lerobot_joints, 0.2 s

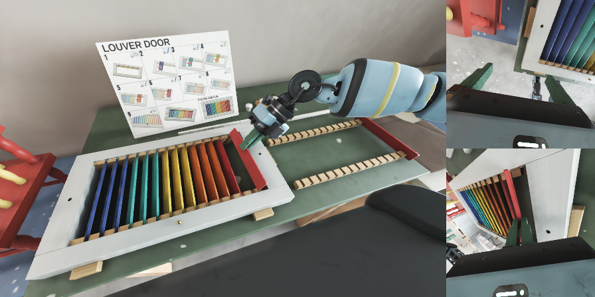R joints 129 59 -104 112 -57 55 39, 465 -167 913, -6 64 -77, 0 -77 -64, 5. L joints 146 79 -87 131 113 -108 55, 341 351 1029, 0 0 -100, 0 -100 0, 110. Torso joints 361. Base. Camera 204 -21 1257, 61 -18 -77, -28 -96 0
{"right_j1.pos": 128.5, "right_j2.pos": 59.2, "right_j3.pos": -103.6, "right_j4.pos": 112.2, "right_j5.pos": -56.8, "right_j6.pos": 55.3, "right_j7.pos": 39.2, "right_grip.pos": 4, "left_j1.pos": 146.0, "left_j2.pos": 79.3, "left_j3.pos": -87.1, "left_j4.pos": 130.9, "left_j5.pos": 112.7, "left_j6.pos": -107.6, "left_j7.pos": 55.4, "left_grip.pos": 100, "t1.pos": 361.1, "forward.pos": 0.0, "left.pos": 0.0, "turn_left.pos": 0.0}

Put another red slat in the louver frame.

{"right_j1.pos": 128.0, "right_j2.pos": 58.6, "right_j3.pos": -103.7, "right_j4.pos": 112.0, "right_j5.pos": -57.2, "right_j6.pos": 54.6, "right_j7.pos": 39.3, "right_grip.pos": 0, "left_j1.pos": 146.0, "left_j2.pos": 79.3, "left_j3.pos": -87.1, "left_j4.pos": 130.9, "left_j5.pos": 112.7, "left_j6.pos": -107.6, "left_j7.pos": 55.4, "left_grip.pos": 100, "t1.pos": 361.1, "forward.pos": 0.0, "left.pos": -0.2, "turn_left.pos": 0.0}
